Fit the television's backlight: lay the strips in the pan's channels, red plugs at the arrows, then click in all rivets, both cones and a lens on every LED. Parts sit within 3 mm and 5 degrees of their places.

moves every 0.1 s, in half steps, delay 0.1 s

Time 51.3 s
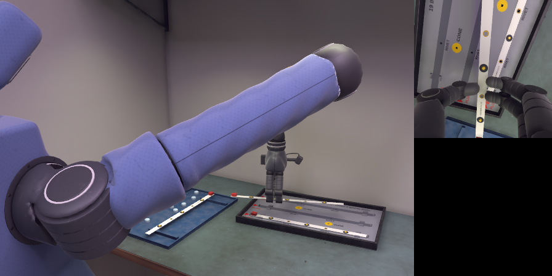C515 R554645579499600500474500404010t500482659i515514660m485514660e564526474

R580506503500528500500
R582512504500520500500
R563522503501512498500
R535528501
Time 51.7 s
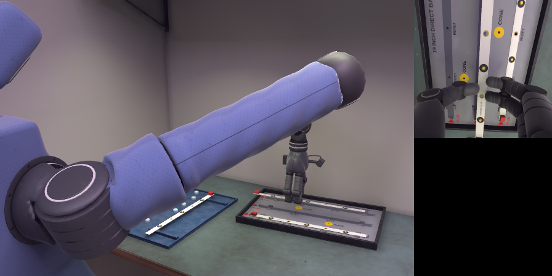C515 R572647580499600500454499411010t500482659i515514660m485514660e566531473

R513528499
R502520501
R496512499
Rt500508495i500495498m500496499
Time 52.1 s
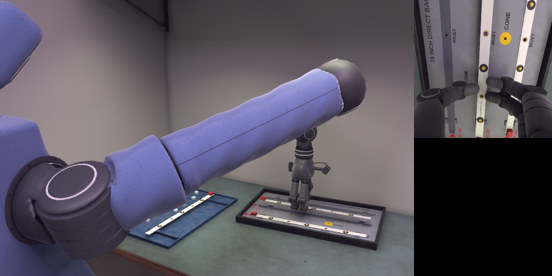C515 R578654580500600500452500412010t500482659i515514660m485514660e567535474

hold
hold
hold
hold
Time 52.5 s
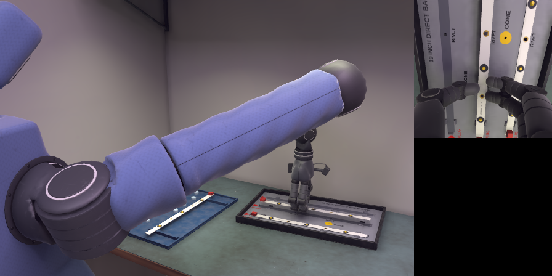C515 R577654580500600500452500412010t500482659i515515661m485515661e567535474

hold
R498506499
R496516499e497508512
R496520499e499514510
R498514499e500514508
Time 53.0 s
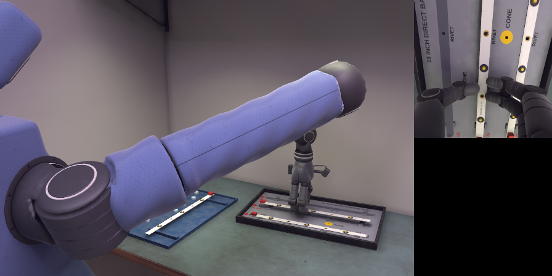C515 R577656580500600500452500412010t500482659i515515661m485515661e567536475

R499506498
hold
Rt500506496i500496498
hold
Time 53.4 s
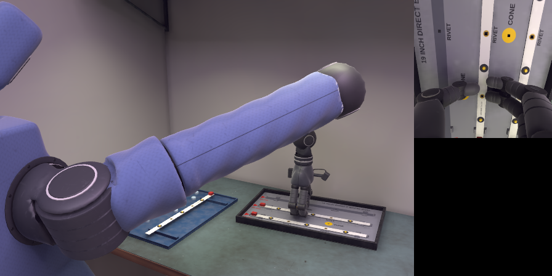C515 R577658580500600500452500412010t500483659i515515661m485515661e567536475

Rt500505497i500497499m500497499
Rt500502499i500499500m500499500
Rt500499500i500501500m500501500
Rt500498500i500502500m500502500
Rt500496500i500504500m500504500
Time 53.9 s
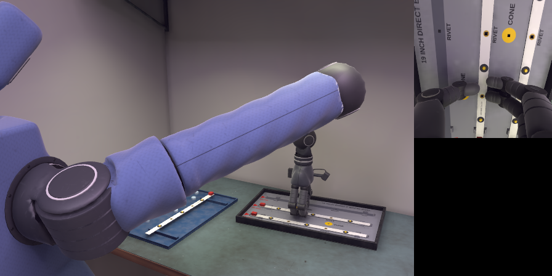C515 R577658580500600500452500412010t500482659i515515661m485515661e567536475

Rt500496500i500505500m500505500
hold
Ri500502499m500502499
hold
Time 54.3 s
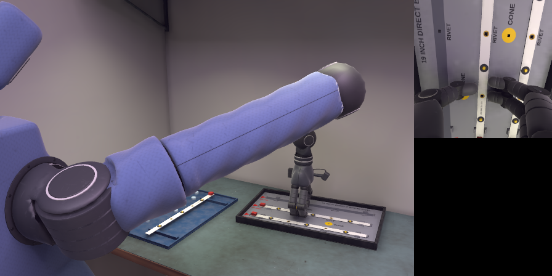C515 R577658580500600500452500412019t500478659i515519661m485520661e567536475

hold
hold
R498484499
R496470499
R490454499
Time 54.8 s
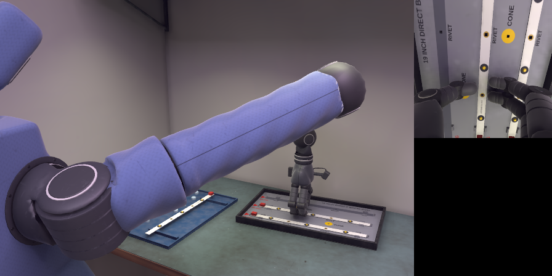C515 R577657580500600500452500412019t500478659i515520660m485520660e567536475

R477446502500504500500
R448450506500514500500
R425460508498522499500
R421474509498530499500
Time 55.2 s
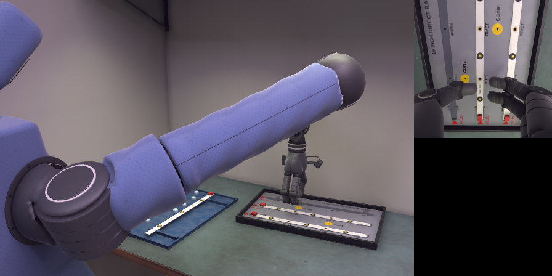C515 R572648581500600501448500415019t500478659i515520660m485520660e566531474

R427484509500534500500e491498518
R431492508500536500500
R433492509500536500500
R436496507499536502500e490504522
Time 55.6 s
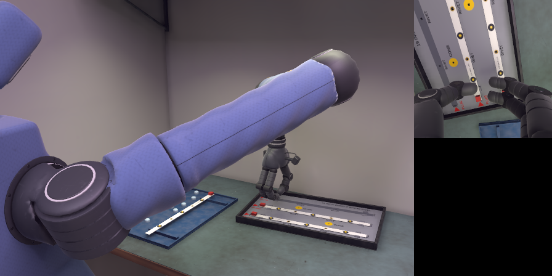C515 R554644583501600500426501433019t500478659i515520660m485520660e564530476

R436496507499536502500e481484524
R436494507500536500500e483490524
R436496507500536500500e487502525
R438498508500536500500
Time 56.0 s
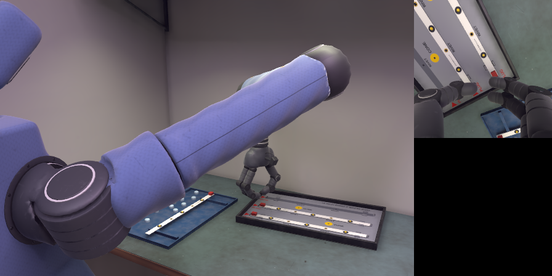C515 R542643585500600500412500453019t500478659i515520660m485520660e561527481

R438498508500536500500
R436498507500536500500e480490526
R435496509502536501500e477482525
R435494509502536501500e483498524
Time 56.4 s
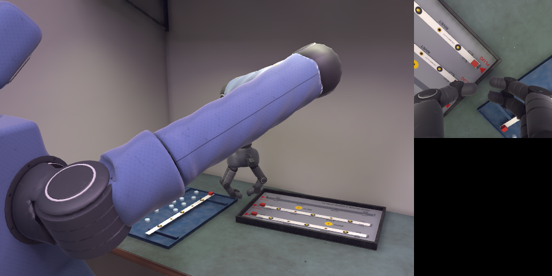C515 R527644587501600500402501482019t500478659i515520660m485520660e558527486

R436498505499536502500e486510527
R436498507499536502500e486512529
R436498507500536500500e484508529
R436498507500536500500e471488531
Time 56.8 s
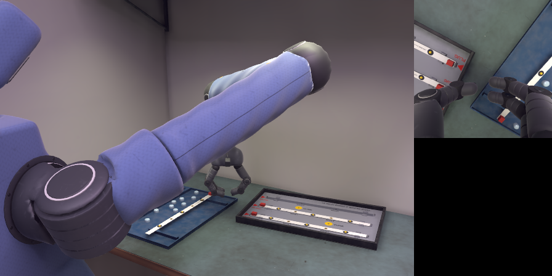C515 R513644589500600500401500510019t500478659i515520660m485520660e554526491

R436494507500536500500e469482529
R435494509500536500500e476498529
R436500507500536500500e481512530
R425506510500536500500e477518537
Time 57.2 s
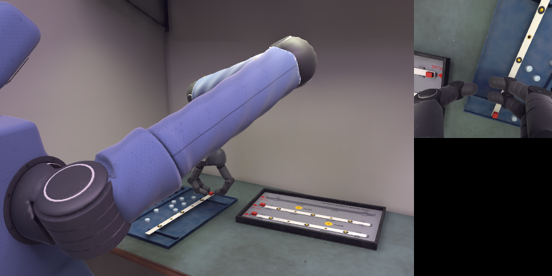C515 R499643592500600500407500537019t500478659i515520660m485520660e548523498

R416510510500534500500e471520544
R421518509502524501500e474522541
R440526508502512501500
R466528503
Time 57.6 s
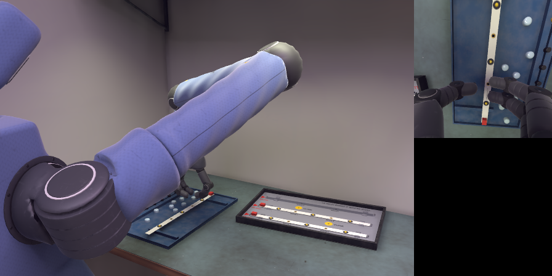C515 R482647594500600500417500556019t500478659i515520660m485520660e541526507

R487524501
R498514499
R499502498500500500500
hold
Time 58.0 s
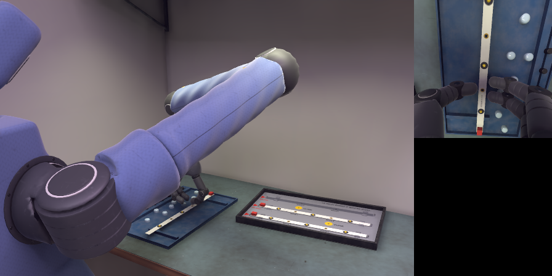C515 R480652594500600500418500557019t500478659i515520660m485520660e540530510

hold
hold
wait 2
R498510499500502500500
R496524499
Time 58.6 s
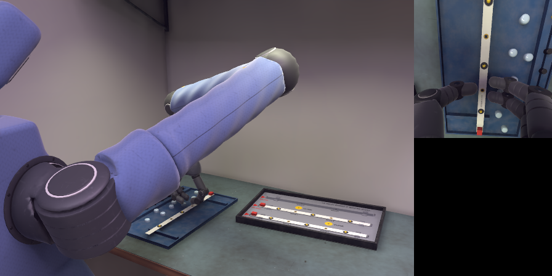C515 R480652594500600500418500557019t500478659i515520660m485520660e540530510

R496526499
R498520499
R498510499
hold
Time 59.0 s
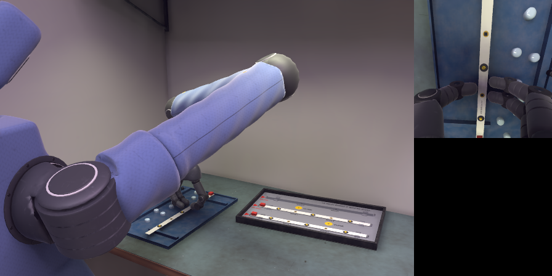C515 R480657594500600500418500558019t500478659i515520660m485520660e541534511

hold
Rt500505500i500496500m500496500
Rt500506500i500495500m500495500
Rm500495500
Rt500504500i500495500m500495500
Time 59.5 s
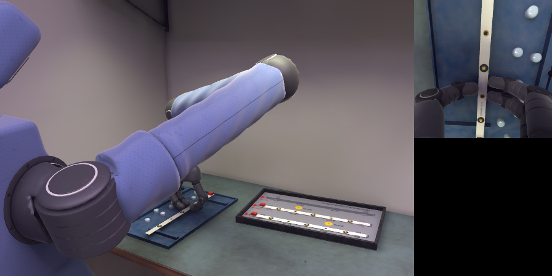C515 R480658594500600500418500558014t500481659i515518660m485518660e541534511

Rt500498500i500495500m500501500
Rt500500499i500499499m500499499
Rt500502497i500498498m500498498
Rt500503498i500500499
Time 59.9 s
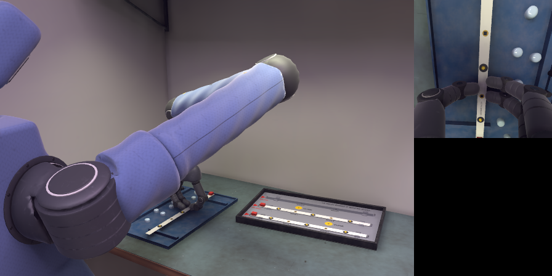C515 R480658594500600500418500558010t500482659i515514660m485516660e541534511

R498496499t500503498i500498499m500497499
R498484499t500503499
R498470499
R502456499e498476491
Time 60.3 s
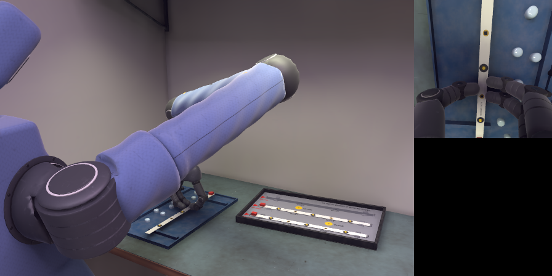C515 R480657594500600500418500558010t500483658i515515660m485515660e541533511

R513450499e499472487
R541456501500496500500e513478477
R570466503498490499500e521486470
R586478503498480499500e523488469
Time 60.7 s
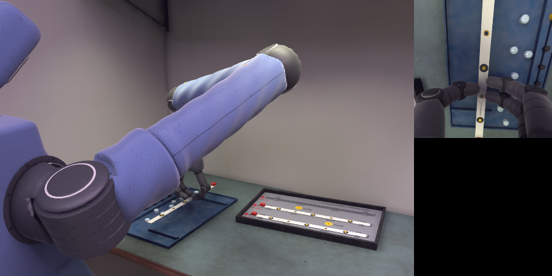C515 R482648594500600500418500557010t500483658i515515660m485515660e542527507

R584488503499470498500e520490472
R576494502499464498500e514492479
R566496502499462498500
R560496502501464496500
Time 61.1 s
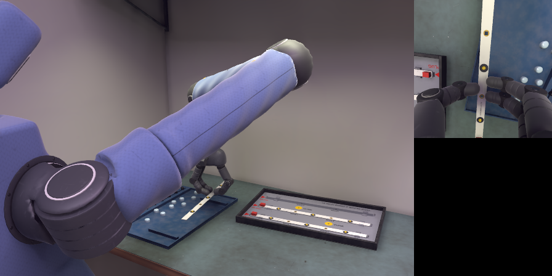C515 R503645595500600499408501538010t500483658i515515660m485515660e546524501

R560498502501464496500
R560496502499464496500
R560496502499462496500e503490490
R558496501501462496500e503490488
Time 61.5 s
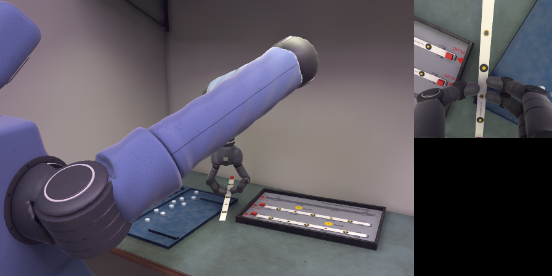C515 R515645595502600500401502515010t500483658i515515660m485515660e548523497

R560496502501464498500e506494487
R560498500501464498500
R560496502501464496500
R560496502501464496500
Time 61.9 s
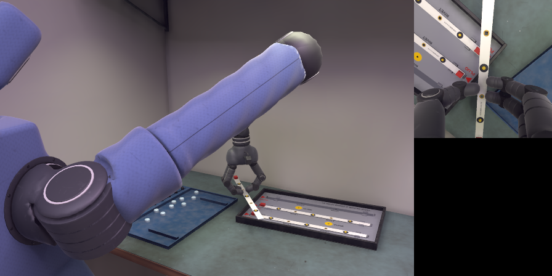C515 R529645596504600500401504486010t500483658i515515660m485515660e549520493

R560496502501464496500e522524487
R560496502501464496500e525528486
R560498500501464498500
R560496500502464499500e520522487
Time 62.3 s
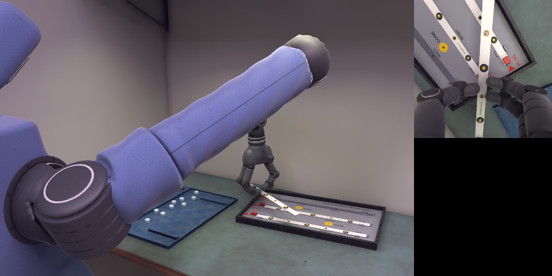C515 R545645596506600503410506456010t500483658i515515660m485515660e553522490

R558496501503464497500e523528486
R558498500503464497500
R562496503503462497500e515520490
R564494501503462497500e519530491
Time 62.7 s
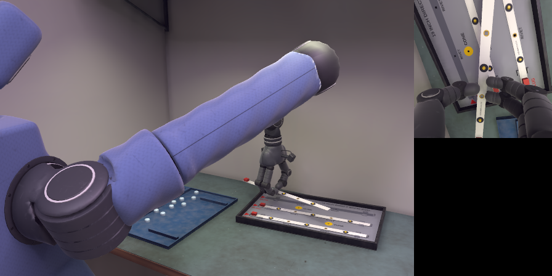C515 R559645597506600506426508433010t500483658i515515660m485515660e557525486

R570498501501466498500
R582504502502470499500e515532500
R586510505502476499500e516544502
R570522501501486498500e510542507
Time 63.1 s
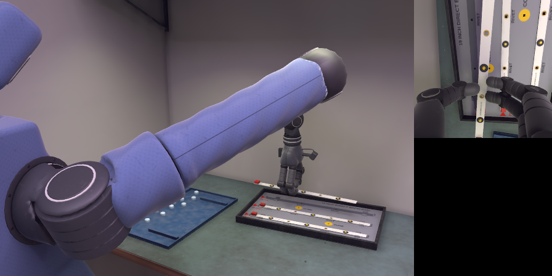C515 R573645597505600508444509417010t500483658i515515660m485515660e560530484

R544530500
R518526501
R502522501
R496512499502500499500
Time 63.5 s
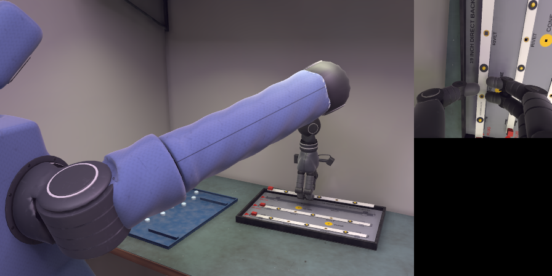C515 R587652598504600508452509413010t500483658i515515660m485515660e562537485

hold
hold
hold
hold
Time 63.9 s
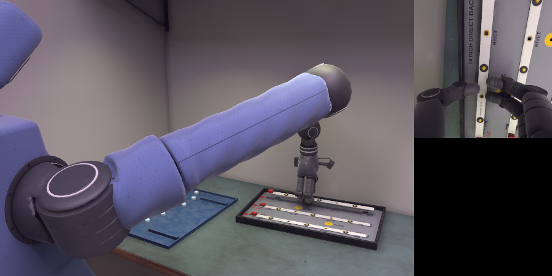C515 R587654598505599509452511413010t500483658i515515660m485515660e563538484

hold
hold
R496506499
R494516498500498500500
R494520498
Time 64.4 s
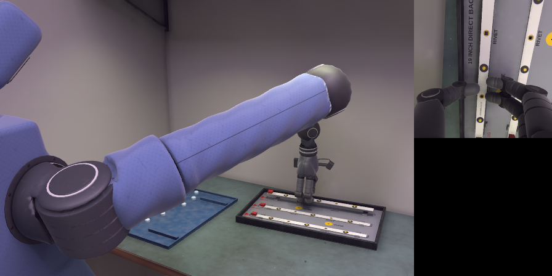C515 R587654598505599509452511413010t500483658i515515660m485515660e563538484

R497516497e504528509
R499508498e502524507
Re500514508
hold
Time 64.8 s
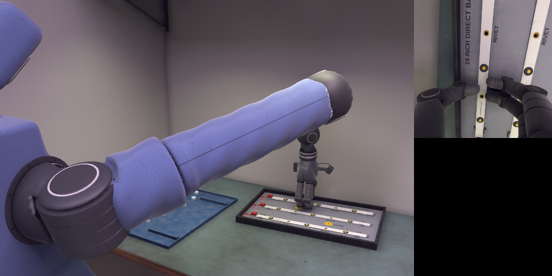C515 R586658597505599509453510412010t500483658i515515660m485515660e564541484

hold
Rt500502500i500498499
Rt500501500i500499500m500499500
Rt500499500i500501500m500501500
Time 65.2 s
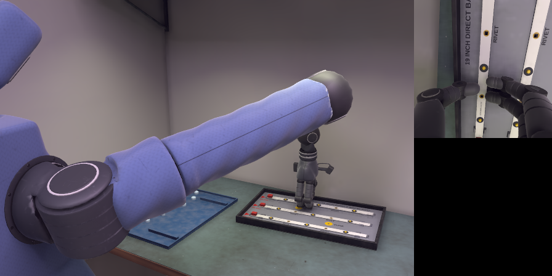C515 R587658597505599509453510412010t500483659i515515660m485515660e564542484

Rt500498499i500503500m500503500
Rt500497500
Rm500502500
R496494499
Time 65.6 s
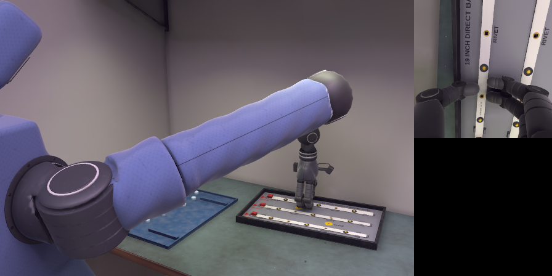C515 R587658597505599509453511412012t500482658i515516660m485517660e564542484

R496484499
R496470499
R491454502
R482448503
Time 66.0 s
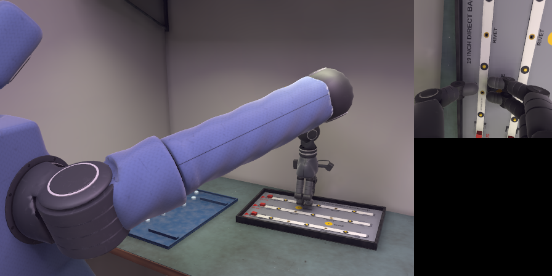C515 R586655598505599510453511412015t500480659i515517660m485517660e564540484

R456454515498502499500t500501499
R429464526498504499500
R408476533498508499500t500501500
R401486535498512501500
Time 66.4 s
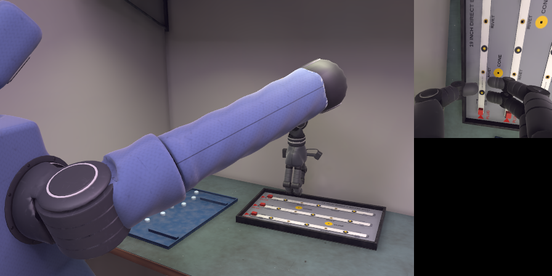C515 R575646602505599509451510413014t500480658i515517660m485517660e561535486

R399494536498514501500e462500554
R399496536498516501500
R397496536498516501500
R397496536497516503500
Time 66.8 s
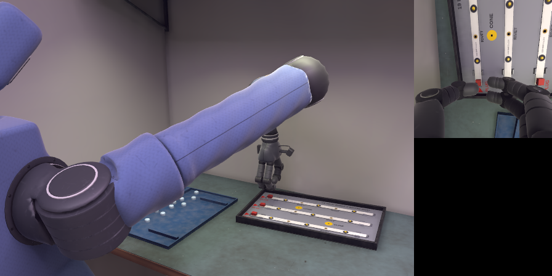C515 R553645610505600507441508419014t500481659i515517660m485517660e554534496

R397496536497516503500e452504559
R396498538498516501500e440484560
R396496538498516501500e438488560
R397496536497516503500e445506557
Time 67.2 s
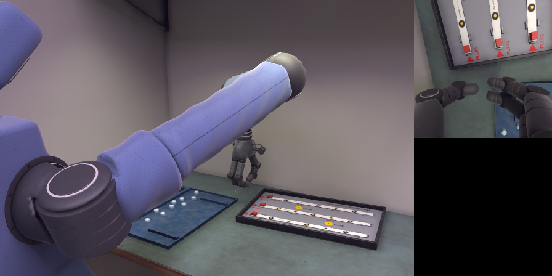C515 R531645619504600504432506427014t500481659i515517660m485517660e544532508

R397496536499516504500e445510555
R397498536499516502500e433494554
R399498536498516501500e429496553
R399494536497516503500e433510554
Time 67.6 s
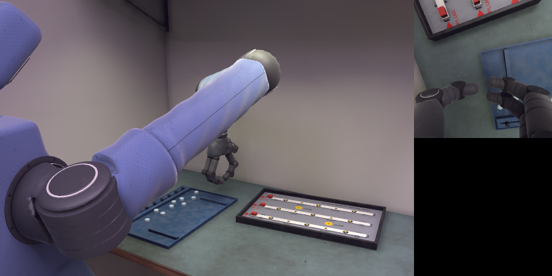C515 R508645627503600502423503436014t500481659i515517660m485517660e530531520

R399496536499516504500e438518551
R397500536499516502500e428508549
R399504536499512502500e418502550
R404508533499508502500e426510544
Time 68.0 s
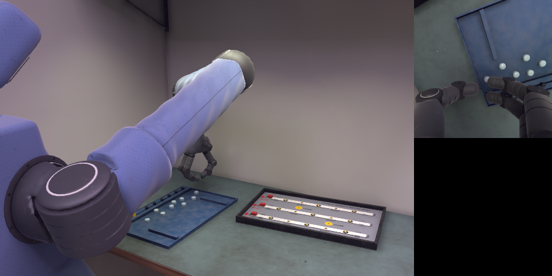C515 R486645636501600500416501446014t500481659i515517660m485517660e516531531

R422518526
R445526518502502501500
R473528509
R491522502
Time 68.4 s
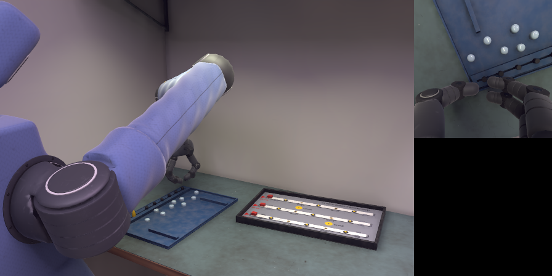C515 R471650641500600500414500448014t500481659i515517660m485517660e503534538

R497514497500500500500
hold
hold
R498496499
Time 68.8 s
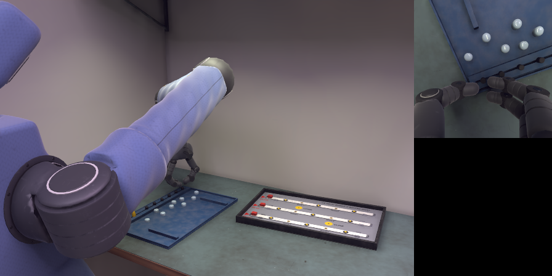C515 R471653641500600500414500448014t500481659i515517660m485517660e503537539

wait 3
R498504499
R498510501
R498514499
R496512499
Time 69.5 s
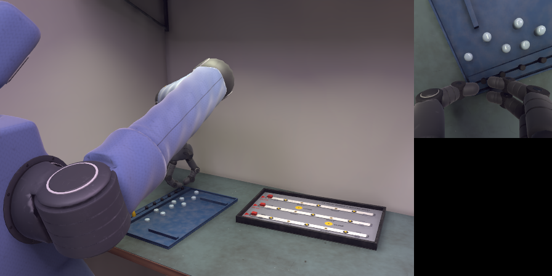C515 R471655642500600500414500448014t500481659i515517660m485517660e503537540

R496506499
hold
R499498498
hold
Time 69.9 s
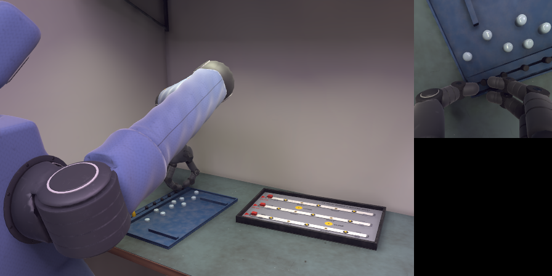C515 R471657642500600500414500448014t500481659i515517660m485517660e503539540

hold
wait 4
Rt500505500i500495500m500496500
hold
Rm500496500
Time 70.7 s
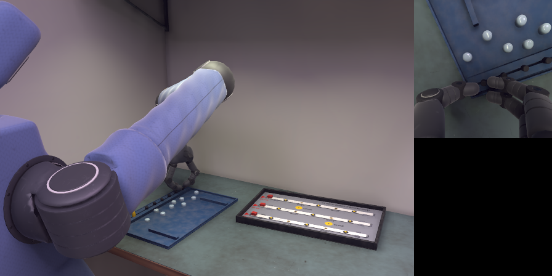C515 R471657642500600500414500448010t500483659i515516660m485516660e503539540

Rt500504500i500495500m500495500
Rt500503500i500495500
Rt500499500i500501500m500496500
Ri500500499m500495500
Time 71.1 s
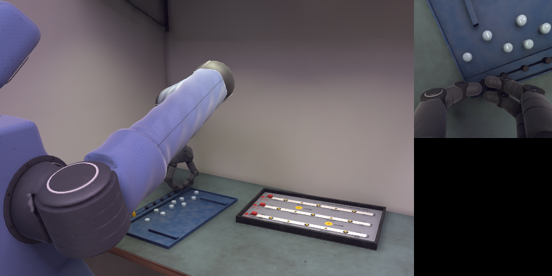C515 R471657642500600500414500448003t500486659i515513661m485511660e503539540

Rt500502499i500498499m500500499
Rt500504498i500496498m500500499
Ri500496499
hold
